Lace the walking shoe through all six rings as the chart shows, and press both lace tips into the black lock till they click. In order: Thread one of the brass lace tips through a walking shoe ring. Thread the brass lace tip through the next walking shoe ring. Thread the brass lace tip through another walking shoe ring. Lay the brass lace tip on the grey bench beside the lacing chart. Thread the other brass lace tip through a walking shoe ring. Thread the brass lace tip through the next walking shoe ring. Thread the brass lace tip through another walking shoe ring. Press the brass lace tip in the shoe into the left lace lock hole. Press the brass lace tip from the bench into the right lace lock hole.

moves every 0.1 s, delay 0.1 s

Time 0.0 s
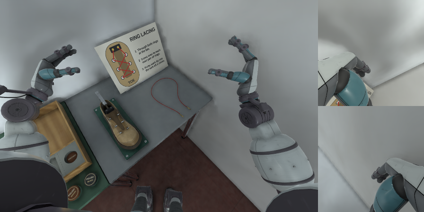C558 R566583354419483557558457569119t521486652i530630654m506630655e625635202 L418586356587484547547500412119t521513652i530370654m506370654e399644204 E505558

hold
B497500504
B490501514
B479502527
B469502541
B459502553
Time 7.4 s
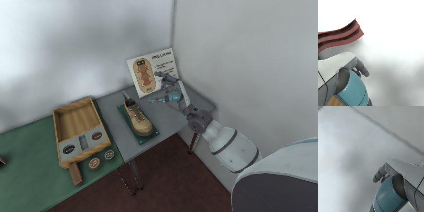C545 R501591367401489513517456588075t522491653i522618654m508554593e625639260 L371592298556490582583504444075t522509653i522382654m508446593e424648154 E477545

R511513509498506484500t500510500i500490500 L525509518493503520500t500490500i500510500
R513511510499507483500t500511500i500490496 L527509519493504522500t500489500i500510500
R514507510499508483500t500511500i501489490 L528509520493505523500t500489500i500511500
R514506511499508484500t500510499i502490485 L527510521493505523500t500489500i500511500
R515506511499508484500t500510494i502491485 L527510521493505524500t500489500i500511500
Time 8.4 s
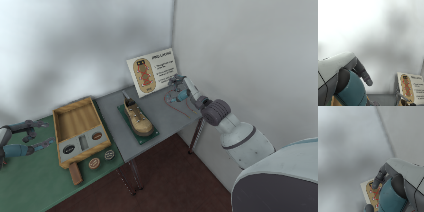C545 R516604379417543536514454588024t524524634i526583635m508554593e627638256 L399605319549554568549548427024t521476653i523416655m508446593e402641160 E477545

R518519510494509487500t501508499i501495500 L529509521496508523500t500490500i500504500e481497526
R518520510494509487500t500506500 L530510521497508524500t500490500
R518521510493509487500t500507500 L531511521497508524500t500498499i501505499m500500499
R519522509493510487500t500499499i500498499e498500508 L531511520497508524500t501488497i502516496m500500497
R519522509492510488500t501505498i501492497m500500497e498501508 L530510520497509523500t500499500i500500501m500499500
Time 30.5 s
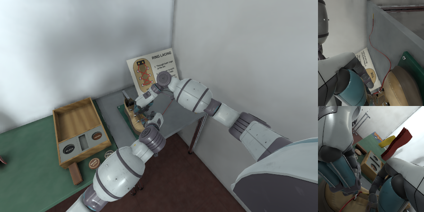C545 R477651382473596505419480444000t524548633i528566636m509556580e597615328 L485647369436548560431500427007t521462653i524423655m509446593e420648244 E477545

R499495501 L500493500503494501500
R500499500
hold
hold
hold
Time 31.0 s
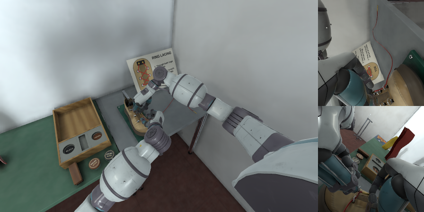C545 R477649382479598496421481442000t524548633i528566636m509556580e591612333 L485644369431546557437502422007t521462653i524423655m509446593e426649244 E477545

hold
L499501501
hold
hold
hold
L496503505502509502500
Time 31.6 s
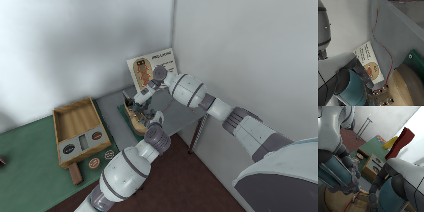C545 R477649382479598496420481443000t524548633i528566636m509556580e591612333 L485644369431546557437502422007t521462653i524423655m509446593e426649244 E477545

L492506509505517505500e456486496
L488507511506518505500
L490506510504515503500
L493504510502510502500
L496502509
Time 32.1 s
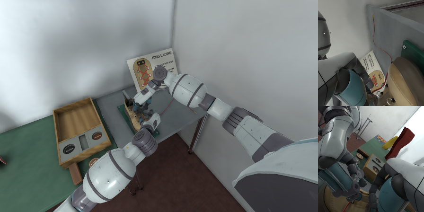C545 R477649382479598496420481443000t524548633i528566636m509556580e592612333 L482646374444537574421502439007t521462653i524423655m509446593e411644242 E477545

L498501505
hold
hold
hold
hold
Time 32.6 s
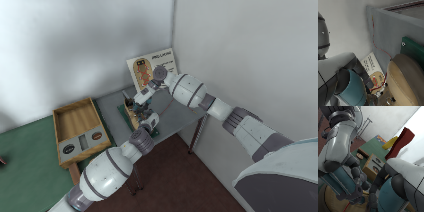C545 R477649382479598496420481443000t524548633i528566636m509556580e591612333 L481647376446536576419502441007t521462653i524423655m509446593e408642243 E477545

hold
L501499500
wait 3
Lt500496500i500503500
Lt500495500i500505500
Lt500495500
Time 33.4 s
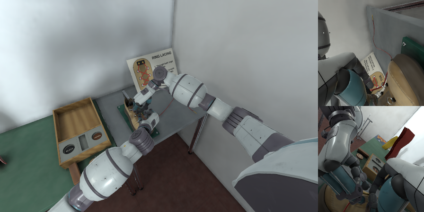C545 R477649382479598496420481443000t524548633i528566636m509556580e591612333 L481646376446536576419502441006t521461653i524423655m509446593e408642243 E477545

Lt500496500i501505500
Lt500496500i501505500
Lt500496500i501505500
Lt500496500i500505500
Lt500496500i500501500
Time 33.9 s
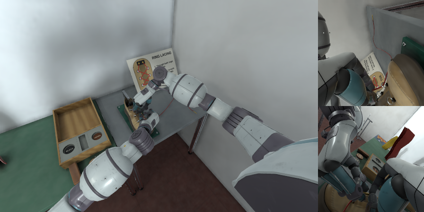C545 R477649382479598496420481443000t524548633i528566636m509556580e591612333 L481646376446536576419502441000t521454653i525431655m509446593e408642243 E477545

Lt500497499i500504499
Lt501493498i502509497m500500498
Lt501490497i502513496m500501496
hold
Lt501490497m500500496
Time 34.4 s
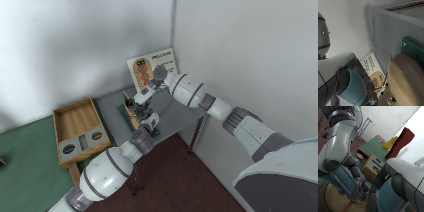C545 R477649382479598496420481443000t524548633i528566636m509556580e591612333 L481646376446536576419502441000t521452653i525432655m509446591e408642243 E477545

Lm500500496
Lm500500496
Lm500500496
hold
Rt500504498i501495497m500500499 Lm500500496
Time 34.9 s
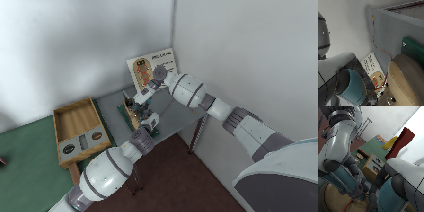C545 R477649382479598496420481443000t524548633i528566636m509556580e591612333 L481646376446536576419502441000t521452653i525433655m509446585e408642243 E477545

R499500500t499500500i500499500m500500499 L499501499
R499500499t500499500i500501500m500500501 L498501499m500500497
R498500499m500500501 Lm500499498
R498499500t501498500i500502500 L498500499
R496498501t500496500i499506500m500499505 L498500498m500498498
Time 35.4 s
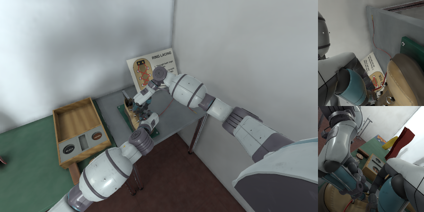C545 R476649381479598496420481443000t524547633i528566636m509556580e591612333 L481647376446536576419502441000t521452653i525433655m509446580e407642242 E477545

R495496501t500492500i499509500m500499509 L496501497
R493493501m500499509 L495501497500500499500
R492493502499500500500t500497500m500500507 L494501497497499496500
R489496502497500500500m500500504 L494499497492497491500
R488500501496501500500 L493498497487495487500
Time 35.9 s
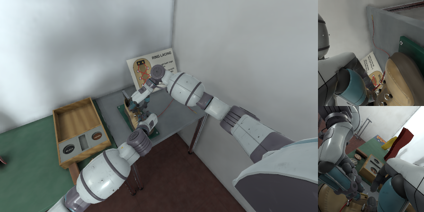C545 R473646382479598496420480443005t524540633i527575636m509554590e588612334 L479647375446539575420503441000t521452653i525433655m509444578e406642241 E477545

R487502501496502500500m500500502 L493498497484494485500
R487503501496502500500 L493498497483493484500
R487504501495502500500 L494498497483494484500
R490504500496501500500 L495500499487495487500
R495504500 L496503501493497493500
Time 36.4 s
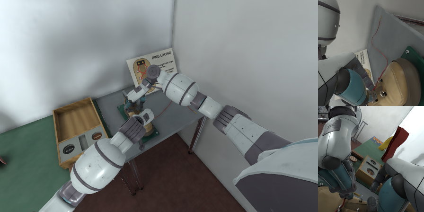C545 R467647382479597489419476447004t524540633i527576636m509554593e581613336 L475648372454569555427506432000t521452653i525433655m509444578e406640245 E477545

R498503500 L497504501497499497500
R500502500
hold
hold
hold
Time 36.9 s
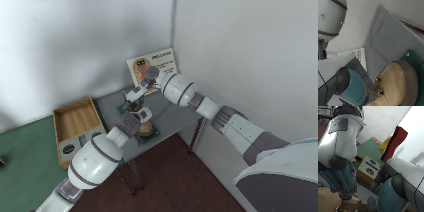C545 R465649382479597487419475447004t524540633i527576636m509554593e579613336 L474649372458576550429507430000t521452653i525433655m509444578e406640246 E477545

R500502499504501497500 L499502502502500503500
R500504497508502493500 L498504503505500506500
R499504496509503491500 L497504503508501507500
R499504497510503491500 L497503502509503507500
R500504497510503491500 L496503503510504508500e492500491
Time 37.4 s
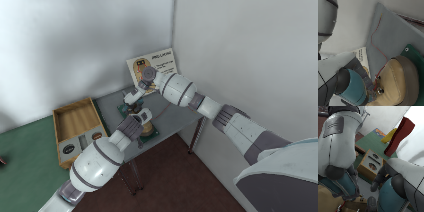C545 R465651382488599498415489448004t524540633i527576636m509554593e581612336 L473650373453568556428507431000t521452653i525433655m509444578e406641245 E477545

R500504498510503491500 L495504503510504508500e492500490
R499505498509503492500 L495504503510504508500e494501489
R499505497509502492500 L496503503509503507500e496502490
R500505498506501495500 L497502502506502505500
R501505499
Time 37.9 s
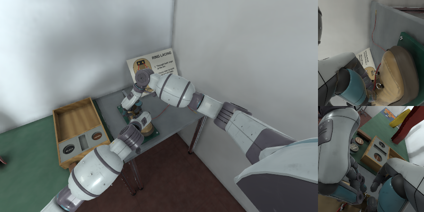C545 R466653381504599515413511452004t524540633i527576636m509554593e582609338 L471650376448551568423508436000t521452653i525433655m509444578e403641240 E477545

R501505500500500500500
R501505500
R500504500
L500500500
hold
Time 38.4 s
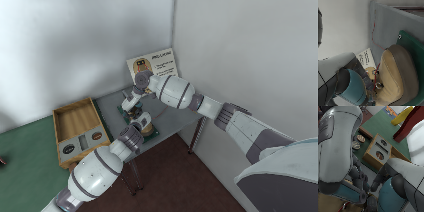C545 R466655381504599516413511452004t524540633i527576636m509554593e582610338 L471650376448550569423507437000t521452653i525433655m509444578e402641239 E477545

hold
Rt500502500i500498499
Rt500505500i500494500
hold
Rt500504500i500495500
Rt500503500i501494499
R501500500t500503500i501494499
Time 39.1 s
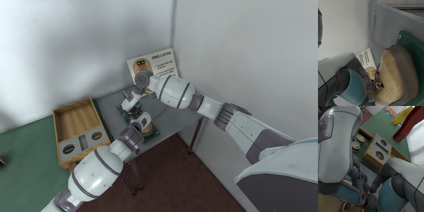C545 R466655381504599516413511452000t524545633i527571636m509554593e582610338 L471650376448550569423507437000t521452653i525433655m509444578e403641239 E477545

Rt500504500
Rt500499500i500499500
Rt501501499i501497498m500500499
Rt501504497i501494496m500499496
Rt501507496i501492495
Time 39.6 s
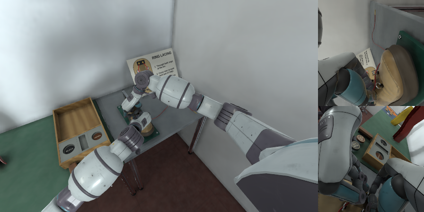C545 R466655381504599515413511452000t524547633i527567636m509554593e582610338 L471651376448550569423507437000t521452653i525433655m509444578e403641239 E477545

Ri501493496m500500496
Rt501506497i502493496m500500496
Rt501507497m500500496
Rm500500496
Rm500500496
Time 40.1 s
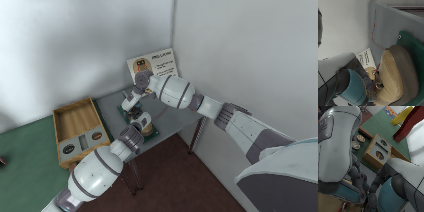C545 R466655381504599516413511452000t525548632i529566635m509554586e582610338 L471651376448550569423507437000t521452653i525433655m509444578e403641239 E477545

L500500500t501494498i501506498m500501504
R500500499m500500496 L501500499t500503499i500497499m500501507
R500500500 L502499498t500508500i499489500m500502510
R499499501501500501500 L503499496t500509500i499490499m500500508
R499497502505500505500m500501498 L504498495i499492500m500500507
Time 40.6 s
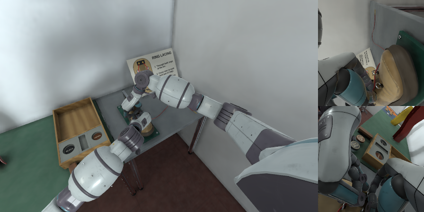C545 R466655381504599515413511452000t525548633i529566635m509554581e582609338 L471651375448550569423507437000t521455653i524430655m509445585e403641239 E477545

R499494503510500510500t500504498i500495498e519502492 L504498494t500503500i499498500m500501504
R499492504511500512500t500503498i499496498m500502499 L504497494m500500502
R499490504510499513500t500503499i499497499 L504497495500499500500m500500501
R500491503503498512500t500504498i500496498 L503495497500496501500
R502490504495497510500t501505498i501495498 L502490499500494502500m500500501
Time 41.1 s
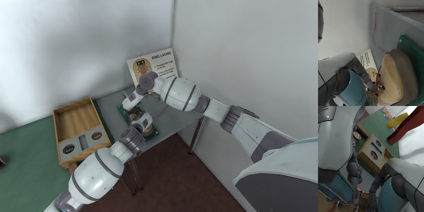C545 R465652384489595529412504453000t524548633i528566635m509556579e590611334 L473650373448550569423508437007t521462653i523422655m509446592e403642238 E477545

R502489504488495506500t501504498i501496498 L502485501500492503500
R501490504484493502500t501503498i501497498 L502484502500490504500t500499500
R499490504482491499500 L502483501500489504500
R499490505482490498500t501504498i501496498 L502484501500490504500
R499492503488493498500t501505498i501495498 L501489500500493503500
